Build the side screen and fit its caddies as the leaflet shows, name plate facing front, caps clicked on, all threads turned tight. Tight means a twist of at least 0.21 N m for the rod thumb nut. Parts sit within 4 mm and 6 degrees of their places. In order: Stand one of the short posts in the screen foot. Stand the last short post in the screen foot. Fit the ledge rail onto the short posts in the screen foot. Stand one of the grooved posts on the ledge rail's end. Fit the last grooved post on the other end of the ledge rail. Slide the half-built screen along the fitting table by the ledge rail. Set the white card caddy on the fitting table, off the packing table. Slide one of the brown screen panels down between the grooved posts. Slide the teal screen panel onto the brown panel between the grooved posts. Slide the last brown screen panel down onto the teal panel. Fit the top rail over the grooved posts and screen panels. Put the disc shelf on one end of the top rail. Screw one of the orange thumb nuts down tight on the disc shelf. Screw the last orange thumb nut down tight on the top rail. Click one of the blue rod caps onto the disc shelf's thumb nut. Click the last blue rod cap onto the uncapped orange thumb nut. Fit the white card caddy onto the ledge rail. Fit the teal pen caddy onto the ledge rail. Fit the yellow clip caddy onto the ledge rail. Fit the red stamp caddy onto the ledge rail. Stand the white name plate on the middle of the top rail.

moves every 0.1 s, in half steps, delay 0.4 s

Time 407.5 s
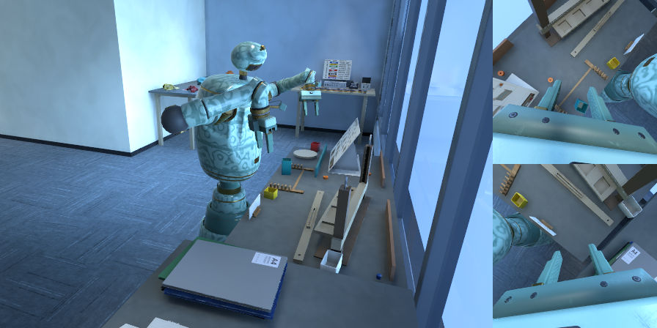C520 R528591546516598511559500419052e454559516 L590590701510588453402500480051e541568779

B495521538
B496515527
B498508515
B500504507
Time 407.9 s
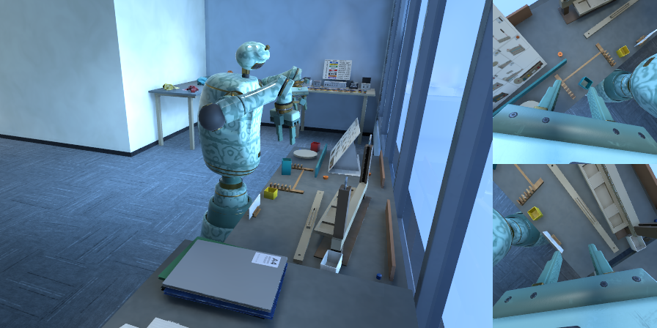C520 R547591569514598514572500431052e479559527 L581590733518588455407500463051e520568801

B503505509
B506509519
B510515531
B513521542
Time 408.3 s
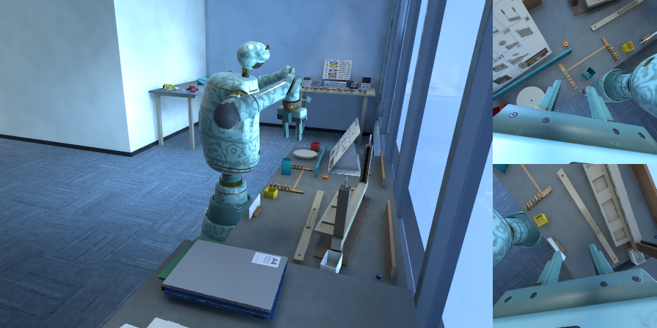C520 R551591577513598514576500435052e486559531 L577590742520588456409500458051e513568807

B516525552
B518529561
B520534568
B522537574
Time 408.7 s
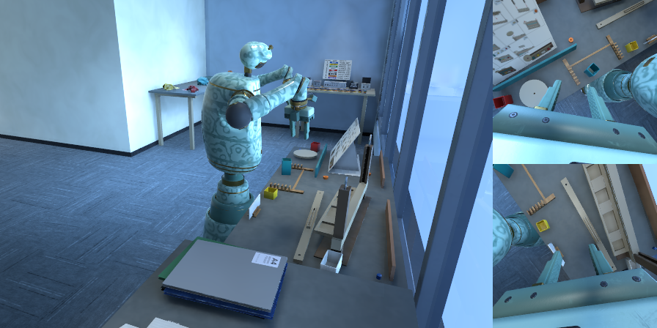C520 R562591586512598516580500440052e497559535 L575590752523588458412500452051e508568812

B523539578
B523540581
B523540581
B523539580
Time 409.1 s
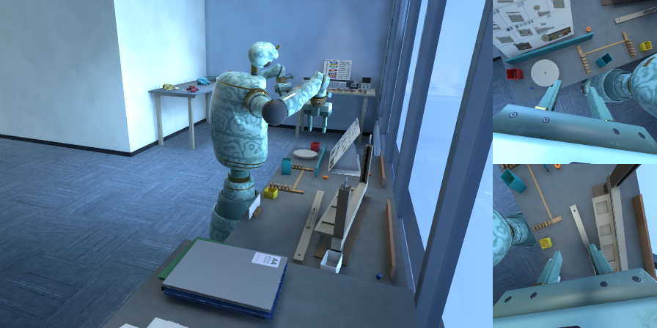C520 R589591619508598518591500458052e539559557 L567590784532588464424500434051e487568829

B523538577
B522536572
B520533565
B517529558
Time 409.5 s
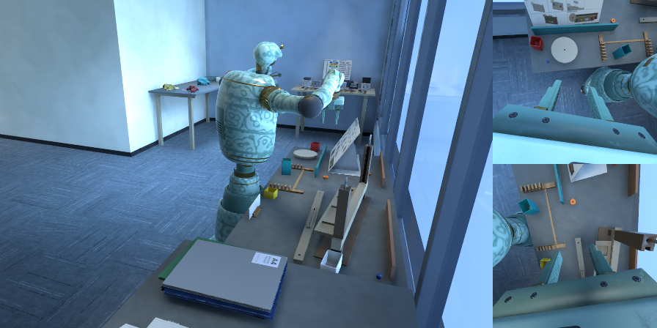C520 R607591655504598519598500478052e567559580 L552590812538588471440500420051e468568839

B514524549
B512519539
B509513528
B505508516
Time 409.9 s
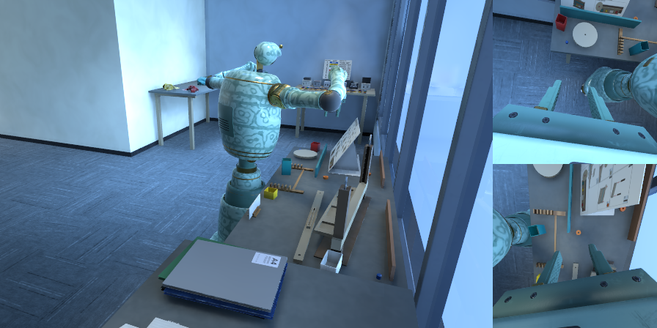C520 R619591699500598519600500500052e600559621 L530590840544588480459500409051e438568846

hold
hold
hold
hold
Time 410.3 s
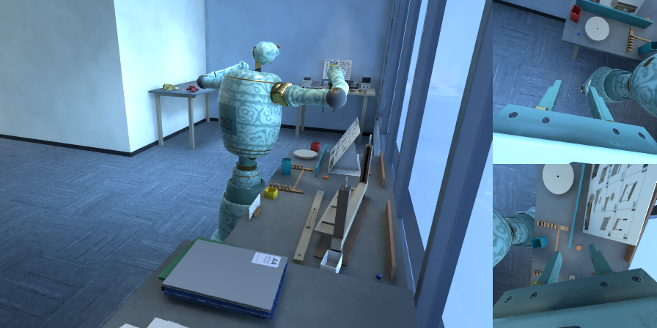C520 R621591715498598519600500509052e607559635 L520590848545588484467500406051e429568847

hold
hold
hold
hold
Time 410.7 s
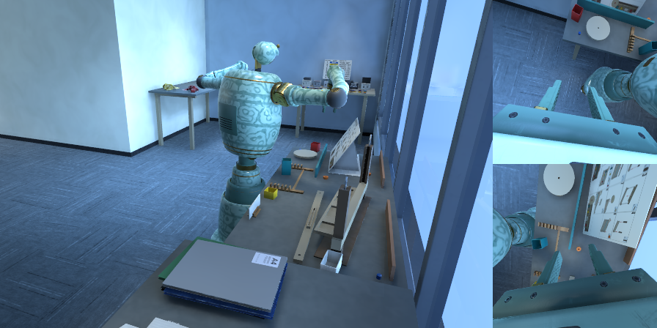C520 R621591716498598520600500509052e608559637 L519590848545588484467500405051e427568847

hold
R504508492496502501500
R507518480491504501500
R517536463485506503500
R524550448478508504500
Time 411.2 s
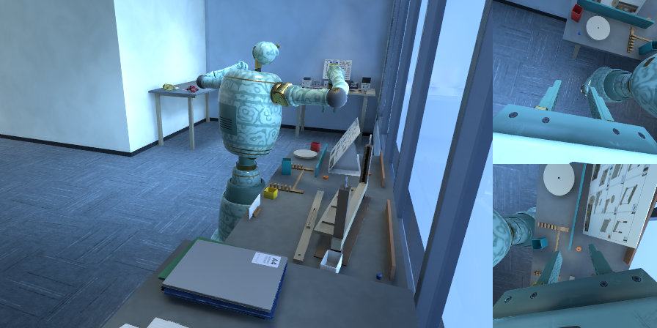C520 R621591716498598520600500509052e608559637 L519590848545588484467500406051e427568847

R530564433472512506500
R535574422468514506500
R537578416465516506500
R537578416465516506500
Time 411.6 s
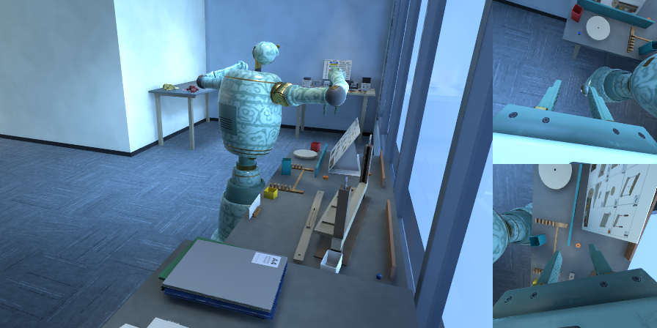C520 R623595712498599514600502506052e606555636 L519590848545588484467500406051e427568847

R537578416465516506500
R537578416464514504503
R536578417464514504500
R537576418465514506500
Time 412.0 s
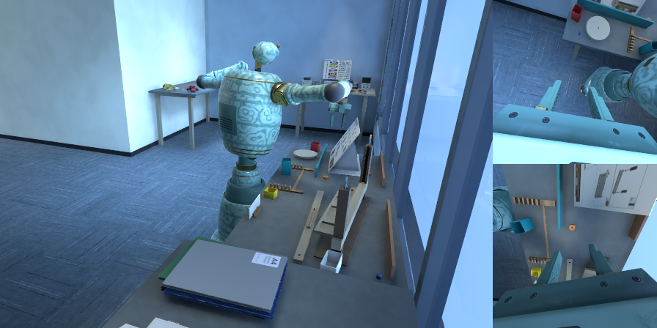C520 R631612694492599489600507494052e605553636 L519590848545588484467500406051e427568847

R537576418465516506500
R537576418464516504500
R535576420464514504500
R535576420464514504500
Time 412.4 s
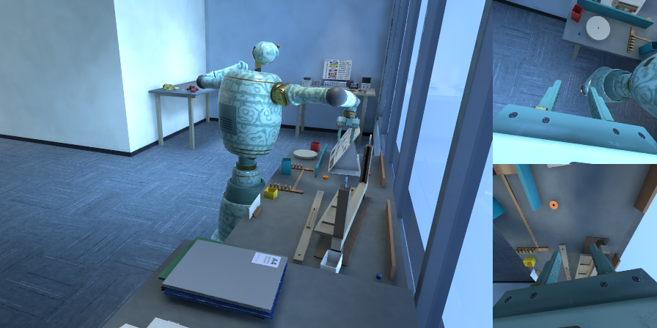C520 R639629677485593466598509481055e609562638 L519590848545588484467500406051e427568847

R537576421464514504500
R536574424465514506500
R532564435469512505500
R525554447472510503500
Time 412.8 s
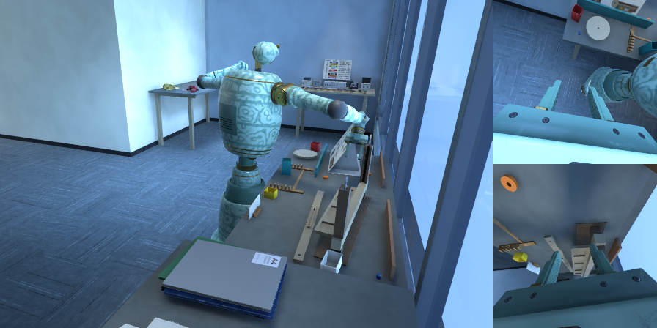C520 R647645660475580446594507468055e612580643 L519590848545588484467500406051e427568847

R519538461480506503500
R511524477488502501500
R506510491494500499500
R503504498
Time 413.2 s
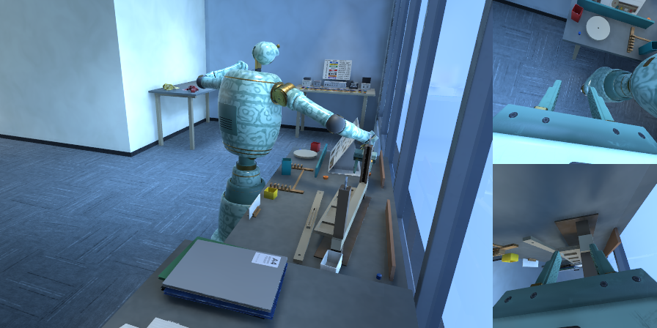C520 R654658646466566433590504457055e613594651 L519590848545588484467500406051e427568847

hold
hold
hold
hold
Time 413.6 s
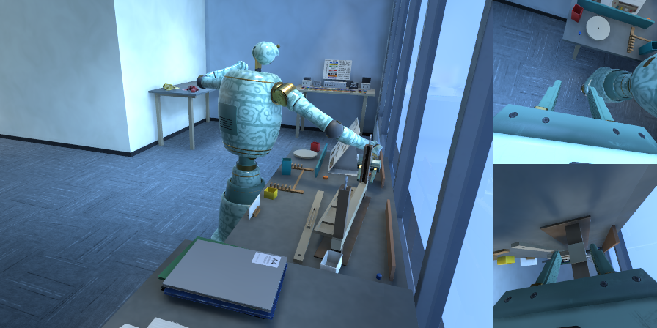C520 R657664640462558428589501454055e615602659 L519590848545588484467500406051e427568847

R498500501
hold
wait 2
R502492499503498498500
R504482499506496498503
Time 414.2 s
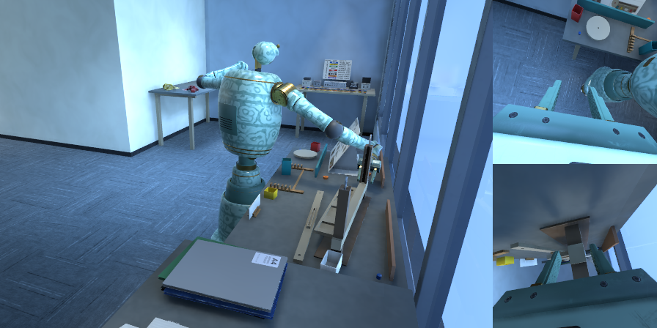C520 R657664640463558428589500454055e614602659 L519590848545588484467500406051e427568847

R508466497512496496500
R512452496519494496500
R518436494525490494500
R521426495531488492500
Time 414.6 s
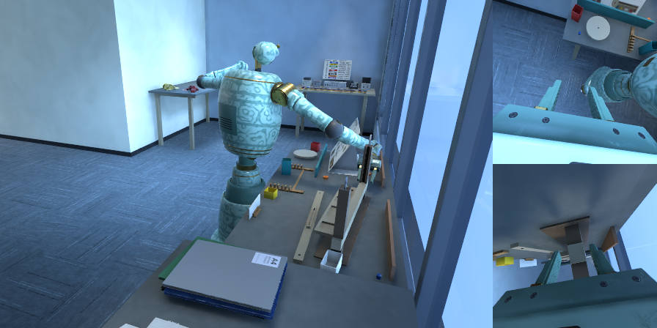C520 R657663640464560428589500455056e614601658 L519590848545588484467500406051e427568847

R521418495533488491500
R522416493533488491500
R524414495533488491500
R523414498533488491500
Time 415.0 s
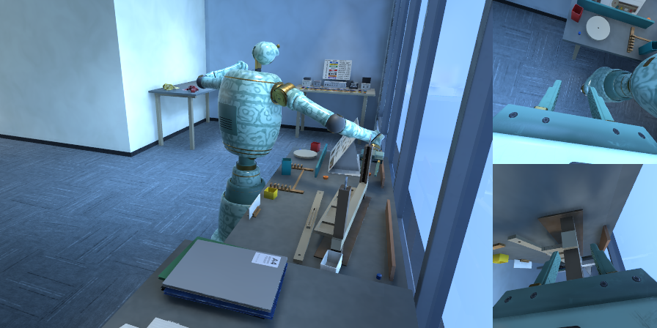C520 R660652639471571436592503461058e613592649 L519590848545588484467500406051e427568847

R523414498533488491500e481394484
R524414495534488492503
R524412495536488491500
R522414496533486491500
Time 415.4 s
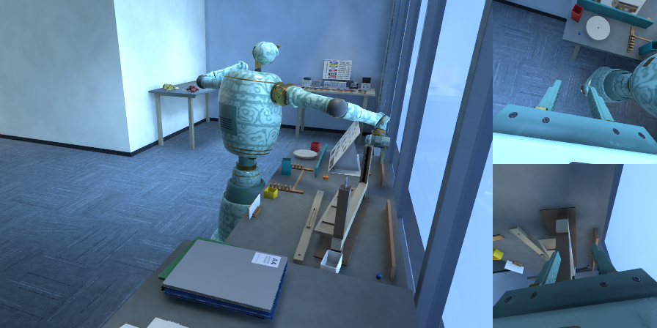C520 R665633638483587454596504472058e610564638 L519590848545588484467500406051e427568847

R520414497533486491500
R520418497531488492500
R518428497527490493500
R513440498522492493500
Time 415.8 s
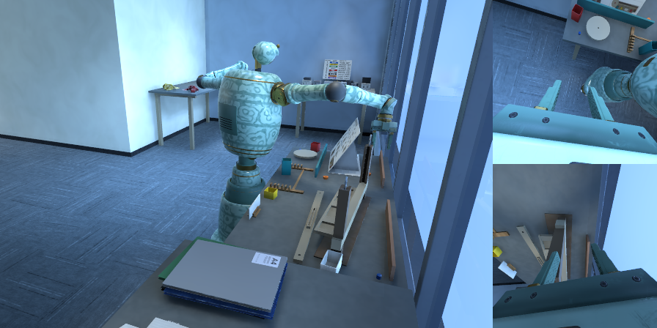C520 R670614638492597476598504483061e604549636 L519590848545588484467500406051e427568847

R509458499516494495500
R507474500510496497500
R503488500
hold
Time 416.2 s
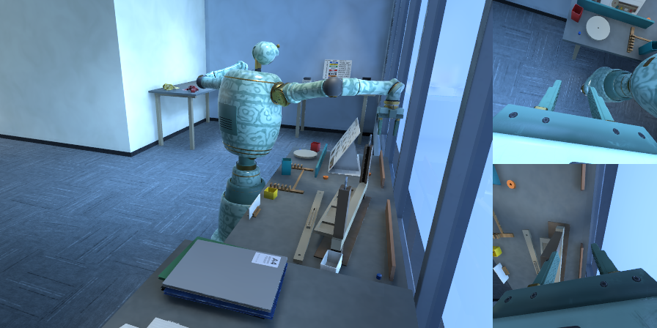C520 R673599637499600496600501491061e602546635 L519590848545588484467500406051e427568847

hold
hold
B499499496
B497498485
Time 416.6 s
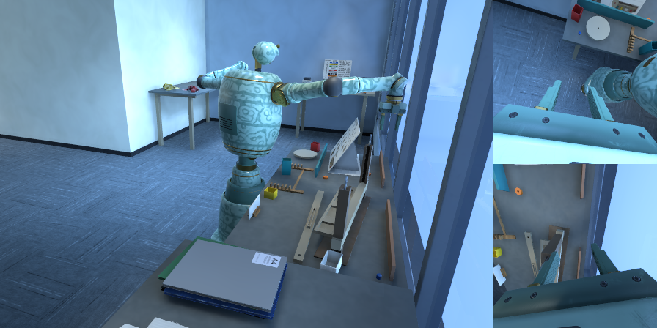C520 R674595637500600500600500493061e602546635 L519590848545588484467500406051e427568847

B495495469
B492492453
B490491441
B489490433
B488489430
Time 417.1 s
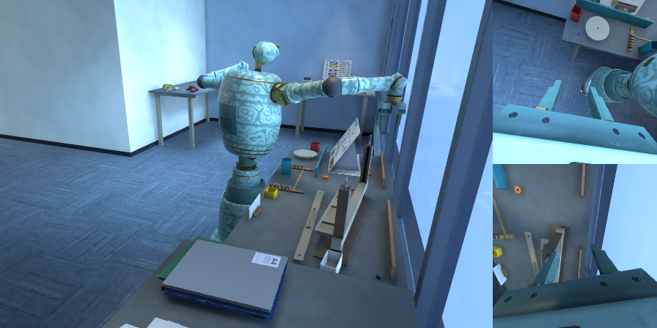C520 R672595634500600500600500491061e600546633 L521590848545588483465500406051e429568848

B488489431
B489490437
B490491447
B493494461
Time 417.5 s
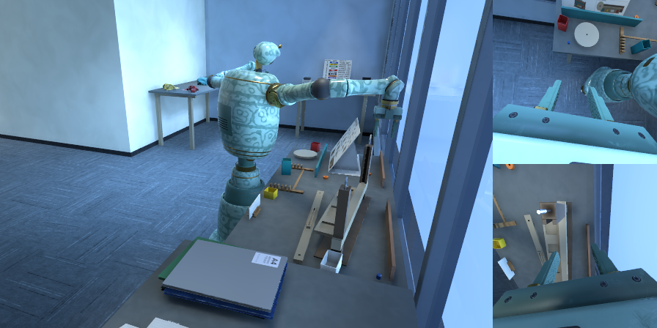C520 R653595602500600500597500475061e582546613 L539590838542588476451500413051e448568854

B496496477
hold
hold
hold
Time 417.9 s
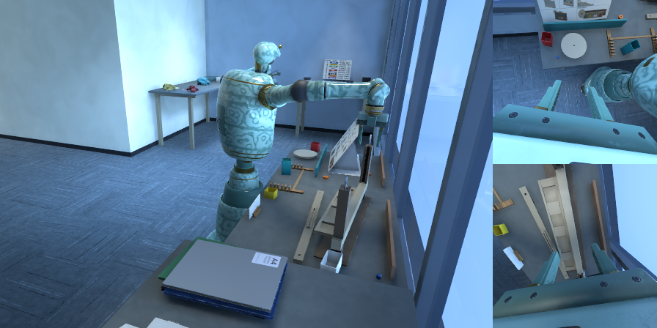C520 R625595571500600500591500458061e557546595 L556590824537588469436500423051e470568856

hold
hold
hold
R500508500
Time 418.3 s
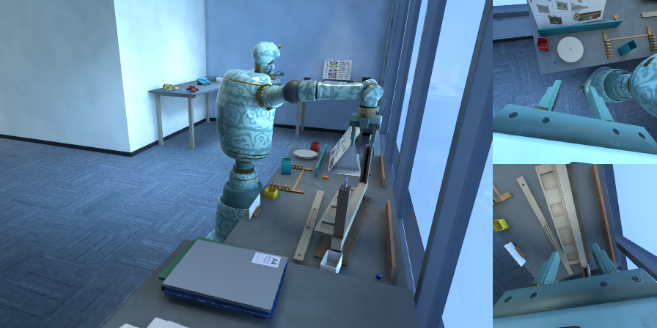C520 R619595565500600500589500454061e551546592 L560590820535588468433500426051e475568856

R500520500
R498540501
R498558501
R498578501
R501592502
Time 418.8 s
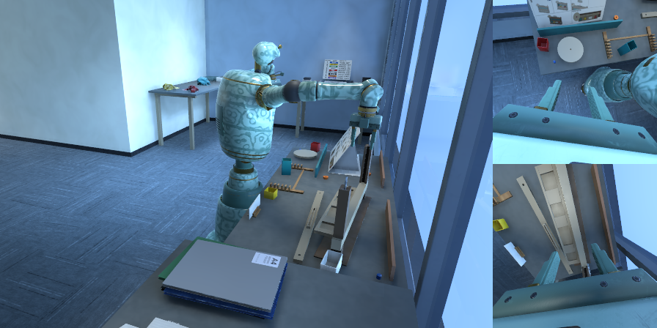C520 R619596565500600500589500454061e552546592 L559590820536588468433500426051e475568856

R501598502
R498594501
R498582501
R498566501
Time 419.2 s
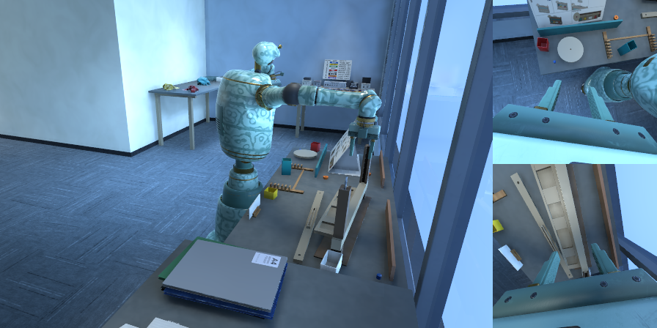C520 R619608565500600500589500454061e551549591 L559590820536588468433500426051e475568856

R498546501
R500528500
R500514500
hold
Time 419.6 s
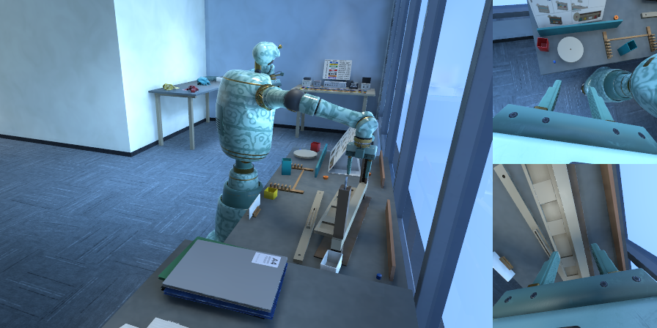C520 R619629566500600500589500454061e554556591 L559590820536588468433500426051e475568856

hold
hold
hold
hold
